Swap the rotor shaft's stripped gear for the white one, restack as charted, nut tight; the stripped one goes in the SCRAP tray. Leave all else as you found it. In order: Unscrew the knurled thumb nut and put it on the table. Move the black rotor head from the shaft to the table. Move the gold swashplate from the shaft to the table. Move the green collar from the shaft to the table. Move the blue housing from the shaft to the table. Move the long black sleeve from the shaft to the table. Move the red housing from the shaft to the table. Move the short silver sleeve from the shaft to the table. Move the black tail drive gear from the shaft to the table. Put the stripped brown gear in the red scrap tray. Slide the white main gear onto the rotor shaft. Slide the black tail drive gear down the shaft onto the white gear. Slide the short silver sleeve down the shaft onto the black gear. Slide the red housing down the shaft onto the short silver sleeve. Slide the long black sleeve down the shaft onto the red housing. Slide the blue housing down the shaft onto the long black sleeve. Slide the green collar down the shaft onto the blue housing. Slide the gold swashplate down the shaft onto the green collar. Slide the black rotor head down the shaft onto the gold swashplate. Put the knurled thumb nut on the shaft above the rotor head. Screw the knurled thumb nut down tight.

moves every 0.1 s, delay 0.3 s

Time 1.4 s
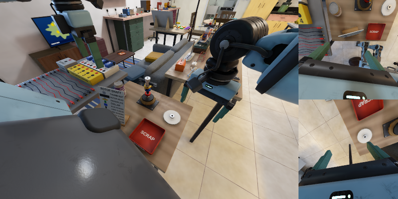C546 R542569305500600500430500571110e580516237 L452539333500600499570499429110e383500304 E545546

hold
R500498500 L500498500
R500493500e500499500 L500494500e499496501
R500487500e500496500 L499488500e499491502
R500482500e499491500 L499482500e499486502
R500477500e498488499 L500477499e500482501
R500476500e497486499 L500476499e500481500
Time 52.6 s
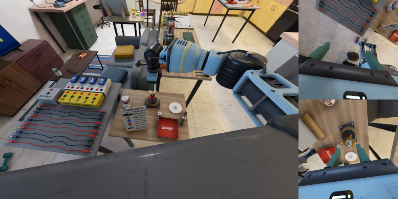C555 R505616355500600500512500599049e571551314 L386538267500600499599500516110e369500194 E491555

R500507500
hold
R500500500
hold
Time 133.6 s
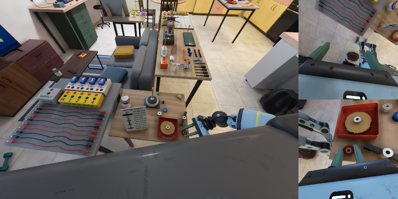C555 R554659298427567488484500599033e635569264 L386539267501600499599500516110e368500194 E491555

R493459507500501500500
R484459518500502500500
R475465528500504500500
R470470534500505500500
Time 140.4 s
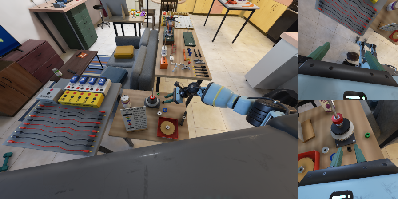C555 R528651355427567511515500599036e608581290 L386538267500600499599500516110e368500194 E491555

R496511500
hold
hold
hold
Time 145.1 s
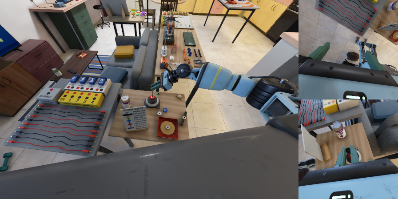C555 R504618355426567509513500599014e603566301 L386538267501600499599500516110e368500194 E491555

R500527500
R501520500
R501514500
R500510500
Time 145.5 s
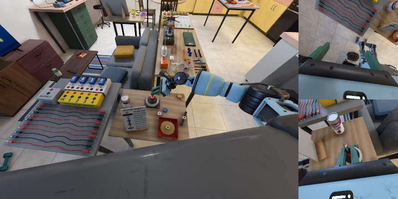C555 R503631355426567509512500599014e600572300 L386538267501600499599500516110e368500194 E491555

R500506500
hold
hold
R501500500500500500521
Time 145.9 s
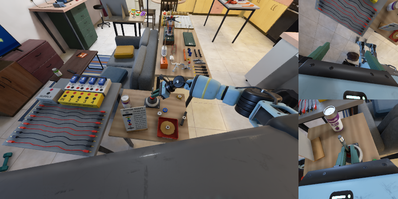C555 R503637355426567509513500599014e598576299 L386538267501600499599500516110e368500194 E491555

hold
R500500500
hold
R503498500
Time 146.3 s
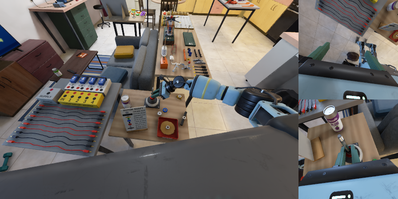C555 R504637355426567509513500599025e598576299 L386538267501600499599500516110e368500194 E491555

R510496499
R520493497
R529491496
R535494491500497500507
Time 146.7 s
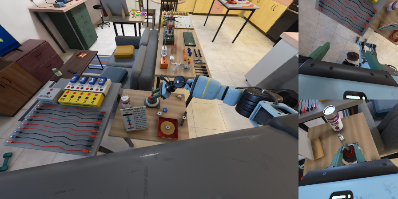C555 R505636355426567509513500599035e598576299 L386538267501600499599500516110e369500194 E491555

R537503483500493500500e526496484
R534514476500490500515e521501483
R529523472500487500500e514507484
R522528474500488500503
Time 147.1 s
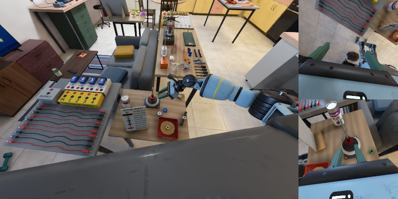C555 R518634352426567507510500600042e607574294 L386538267501600499599500516110e368500194 E491555

R514530481499491500500
R508527489499495500500
R503521496500498500500
R500512499
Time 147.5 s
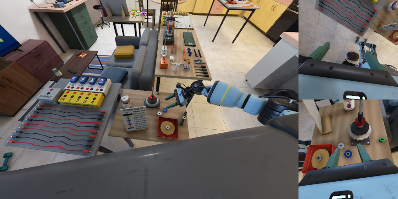C555 R529644341426567495493500600055e614576288 L386538267501600499599500516110e368500194 E491555

R500505500
hold
hold
hold
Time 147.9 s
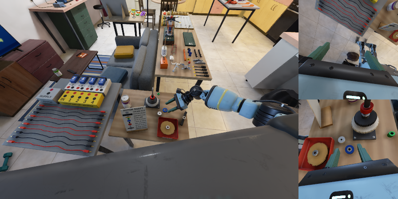C555 R530652339426567492490500599055e612581286 L386538267501600499599500516110e368500194 E491555

hold
R497504500
R494509500
R493513499
R494513499
R495511500
R497508500
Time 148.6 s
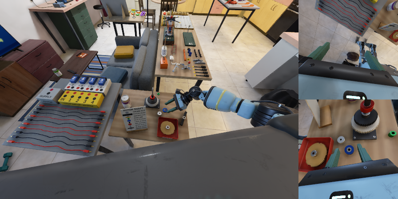C555 R529654339426567493490500599055e611582287 L386538267501600499599500516110e368500194 E491555

R499505500
hold
hold
R500500500500500500465
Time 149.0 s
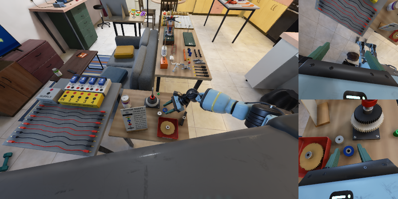C555 R527658339426567492490500599055e607585287 L386538267501600499599500516110e368500194 E491555

hold
hold
hold
hold
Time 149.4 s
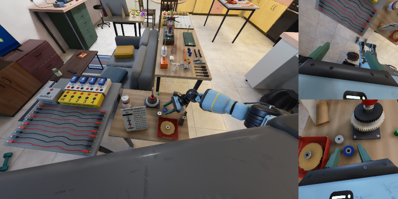C555 R527659339426567493490500599054e607585287 L386538267501600499599500516110e368500194 E491555

hold
R500492500
R500483500
R499471501
R498463501
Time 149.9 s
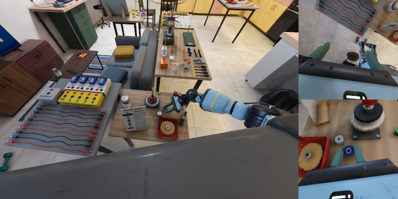C555 R527659339426567493490500599033e607585287 L386538267501600499599500516110e368500194 E491555

R494457504500502500500
R490455507500504500500e510477507
R486454510500505500500e505477509
R484455511499505501500e501480510
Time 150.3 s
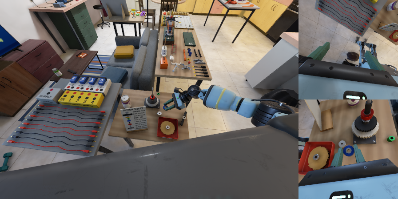C555 R527648339426567493490500600033e612579288 L386538267501600499599500516110e368500194 E491555

R482455512500506501500
R482458512500506500500
R478460516500507500500
R474466518500507500500
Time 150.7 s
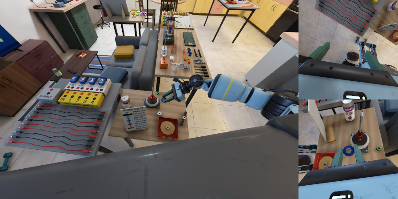C555 R522630343426567497496500600033e615570291 L386538267500600499599500516110e368500194 E491555

R471480519500506500500
R473495519500506500500
R482506513
R492510506
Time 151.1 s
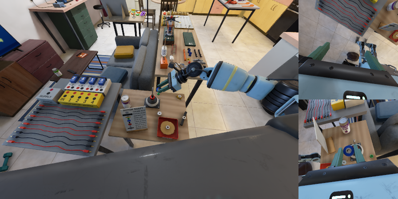C555 R512611350426567505507500600033e611563297 L386538267500600499599500516110e368500194 E491555

R498508501
R500503500
hold
hold
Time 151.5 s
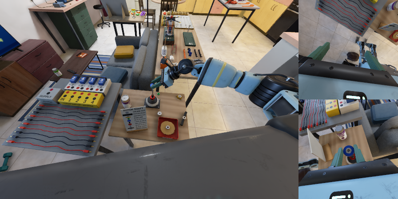C555 R504610355427567509512501599033e604564301 L386538267501600499599500516110e369500194 E491555

R501504500
R501507499
R501508499
R500506500
R500504500
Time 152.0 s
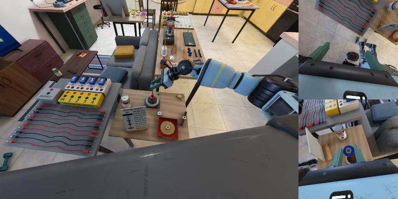C555 R503612355426567509512500599033e603564301 L386538267501600499599500516110e368500194 E491555

hold
hold
hold
R500507500
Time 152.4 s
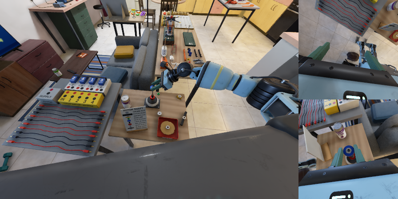C555 R504615355426567509512500599033e603566301 L386538267501600499599500516110e368500194 E491555

R500515500
R500523500
R500527499
R500525499
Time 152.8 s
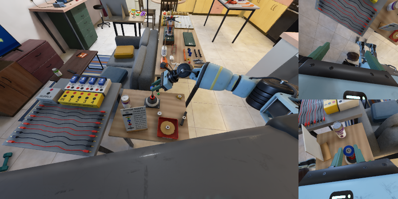C555 R504616355426567509512500599033e603566301 L386538267501600499599500516110e368500194 E491555

R500521499
R500516499
R500512499
R500506499
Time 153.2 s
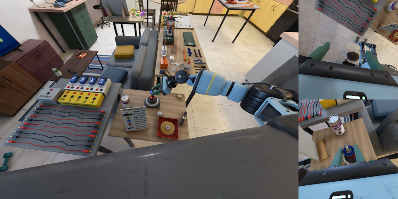C555 R504628355426567509512500599033e601572299 L386538267501600499599500516110e368500194 E491555

hold
hold
R500501499500500500522
hold
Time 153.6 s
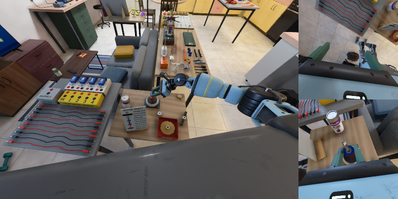C555 R504632355426567509513500599033e599575299 L386538267501600499599500516110e368500194 E491555

hold
hold
R505498500e503495501
R512495499
R522492499
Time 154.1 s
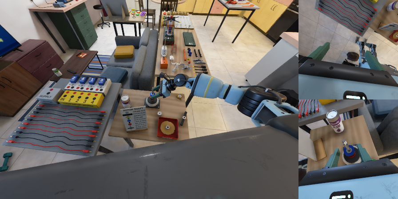C555 R504632355426567509513500599055e600575299 L386538267501600499599500516110e368500194 E491555

R532490498
R534497507500503500493
R525512523500508500500
R513525536500512500490
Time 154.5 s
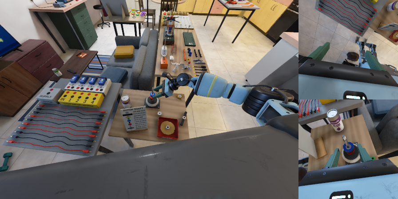C555 R509630354426567509513500599055e604573297 L386538267501600499599500516110e368500194 E491555

R505531541500514500500
R502532537500513500497
R501533527500510499500
R500529517501506499500
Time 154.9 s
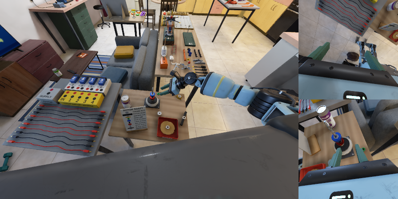C555 R520635363428567517523500597042e605574295 L386538267501600499599500516110e368500194 E491555

R499523508
R500514502500501500500
R500506500
hold
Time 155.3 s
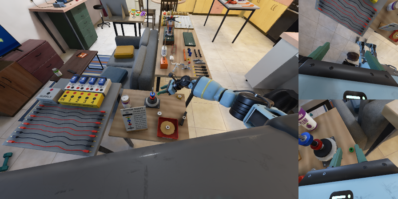C555 R520648375431567527537500593039e594582298 L386538267500600499599500516110e368500194 E491555

hold
hold
hold
R498504502
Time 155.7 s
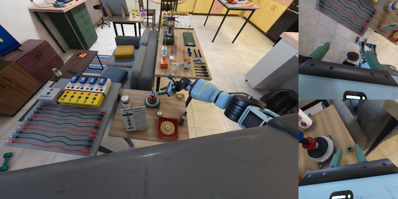C555 R520652376431567528537500593039e591584297 L386538267500600499599500516110e368500194 E491555

R495509504
R492513503
R493513503
R495512502
R497509501
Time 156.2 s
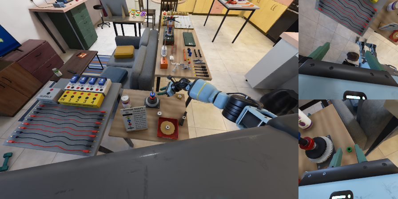C555 R519653376431567528537500593039e588585298 L386538267500600499599500516110e368500194 E491555

R498505500
hold
R500500501
R501500501500500500471
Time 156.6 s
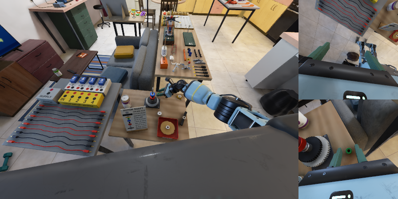C555 R517658377431567527537500593039e582587298 L386538267501600499599500516110e368500194 E491555

hold
R500500500
hold
hold
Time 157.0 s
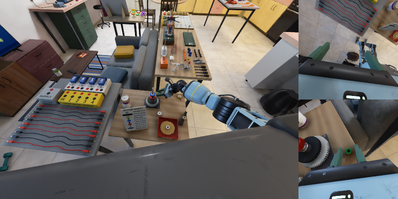C555 R517659377431567528537500593029e581588298 L386538267501600499599500516110e368500194 E491555

hold
R500490500
R500479500
R500466500
R498458496500499500500
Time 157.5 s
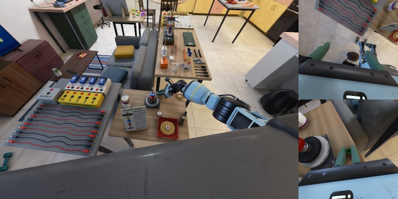C555 R517659377431567528537500593018e581588298 L386538267501600499599500516110e368500194 E491555

R495450491500497500500
R491449486500494500500
R489449483500492500500e519471505
R488450480499491500500e516472505
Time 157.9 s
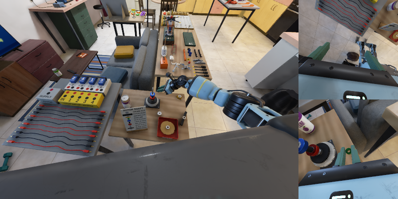C555 R517648377431567528538500593018e591581299 L386538267501600499599500516110e368500194 E491555

R487451479499491501500e513475503
R486455477499491501500
R483467473500491500500
R481484469500491500500
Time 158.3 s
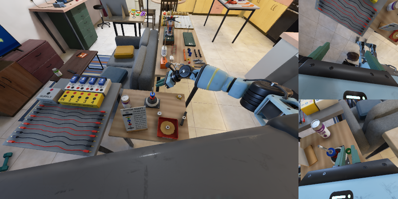C555 R512623370429567521528500596018e601568301 L386538267501600499599500516110e368500194 E491555

R486500477500494500500
R494510489
R498510496
hold
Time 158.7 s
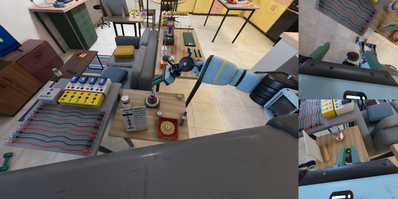C555 R505609358427567511515500599018e604562302 L386539267501600499599500516110e368500194 E491555

hold
hold
R500503500
R500506500
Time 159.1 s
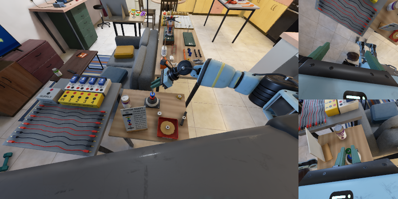C555 R503612355427567509513500599018e604563301 L386539267501600499599500516110e368500194 E491555

R500507500
R500506500
R500504500
hold
hold
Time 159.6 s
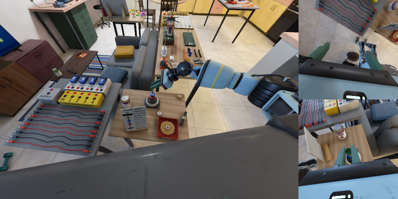C555 R503614355427567510513500599018e603564301 L386539267501600499599500516110e368500194 E491555

R500507500
R500514500
R500520500
R500521500
